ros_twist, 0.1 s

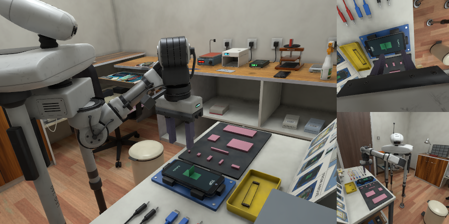R 573 -206 120, 0 0 -100, -82 57 0, 44. Base. Camera 601 -732 419, -9 92 -38, 99 7 -9

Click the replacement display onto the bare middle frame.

twist: {linear: {x: -0.075, y: 0.051, z: 0.078}, angular: {x: 0.00, y: 0.00, z: 0.00}}
gripper: {position: 0.070}
cmd_vel: {linear: {x: 0.000, y: 0.000}, angular: {z: 0.00}}
